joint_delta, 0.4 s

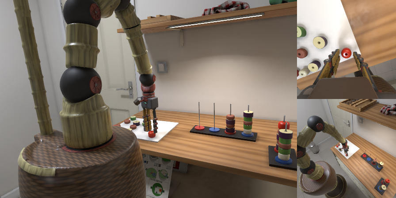R joints -14 13 43 100 0 24 25, 488 116 61, 0 0 -100, -18 -98 0, 50. Torso joints 310. Base. Camera -320 -594 482, 73 65 -23, 65 -76 -8

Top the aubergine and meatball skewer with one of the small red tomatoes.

R499525511487499478502492 B500500500
